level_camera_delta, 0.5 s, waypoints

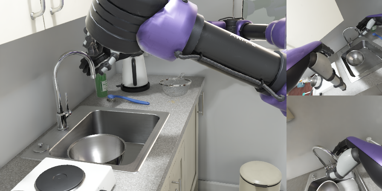R -260 436 1491, -57 53 -63, -74 1 67, 105, tips 26 16 218, 37 148 219, 7 148 219, -22 149 213, -48 152 191. L -79 255 1087, 0 100 0, 95 0 -30, 168, tips 26 19 216, 37 -182 218, 7 -183 219, -22 -184 213, -49 -181 180. Camera 695, -2 37 93, 100 6 0

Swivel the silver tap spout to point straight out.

R498501498500501501501t500500500i500500500m500499500r500500500l499501501 L500500500
